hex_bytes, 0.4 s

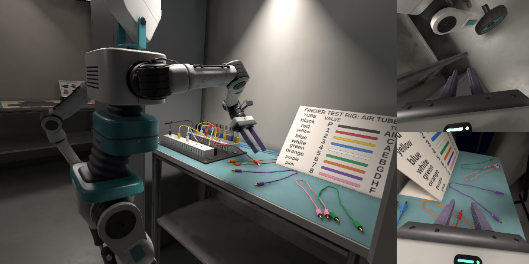R 285 281 990, 49 68 -54, -74 0 -67, 50. L -468 694 1182, 51 85 13, -84 52 -16, 30. Base. Camera 1207, 1 21 98, 100 -5 0

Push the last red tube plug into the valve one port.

6E67E78777526EA8BCCF0800800800800800800C4C800800800
